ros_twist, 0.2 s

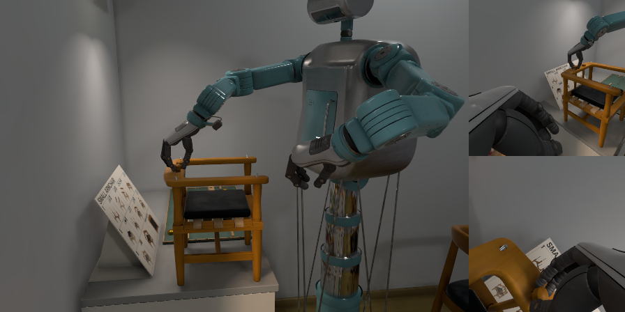R 589 9 1107, -1 -17 -99, 100 -6 0, 14, tips 16 31 124, 24 60 126, 7 60 125. L 404 493 1174, -29 -53 -80, -83 55 -6, 8, tips 15 -35 124, 24 -58 125, 6 -59 125. Base. Camera 759 1133 1387, -29 -93 -22, -95 30 -1

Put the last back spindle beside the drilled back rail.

right_twist: {linear: {x: -0.004, y: 0.000, z: -0.036}, angular: {x: 0.00, y: 0.00, z: 0.00}}
right_gripper: {position: 0.000}
right_thumb: {thumb_x: 0.000, thumb_y: 0.000, thumb_z: 0.000}
right_index: {index_x: 0.000, index_y: 0.000, index_z: 0.000}
right_middle: {middle_x: 0.000, middle_y: 0.000, middle_z: 0.000}
left_twist: {linear: {x: 0.000, y: 0.000, z: 0.000}, angular: {x: 0.00, y: 0.00, z: 0.00}}
left_gripper: {position: 0.008}
left_thumb: {thumb_x: 0.000, thumb_y: 0.000, thumb_z: 0.000}
left_index: {index_x: 0.000, index_y: 0.000, index_z: 0.000}
left_middle: {middle_x: 0.000, middle_y: 0.000, middle_z: 0.000}
cmd_vel: {linear: {x: 0.000, y: 0.000}, angular: {z: 0.00}}
